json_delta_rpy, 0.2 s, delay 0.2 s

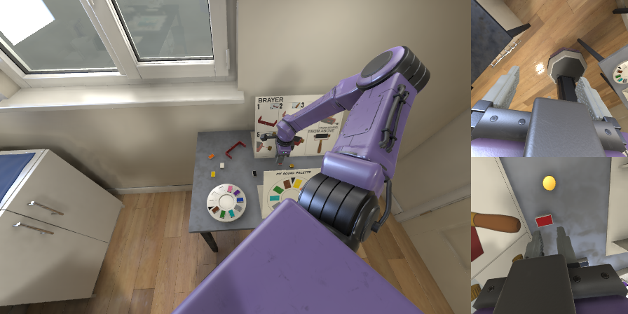R 329 -530 54, -1 -1 -100, -74 67 0, 25. L 468 310 437, 0 0 -100, 0 -100 0, 94. Base. Head -42 54. Camera 104 -49 737, 44 -39 -81, -67 -74 0

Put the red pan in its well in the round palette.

{"right": {"position": {"x": 0.1, "y": 0.5, "z": -0.9}}}
